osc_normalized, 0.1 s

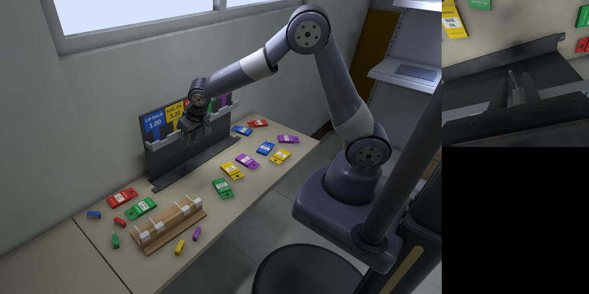R 567 226 176, 32 -2 -95, 0 100 -2, 28. Base. Camera -53 747 737, 54 -60 -59, -73 -68 2

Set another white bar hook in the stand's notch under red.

[-0.016, 0.000, 0.028, 0.000, 0.000, 0.000, 0.50, 0.000, 0.000, 0.000]
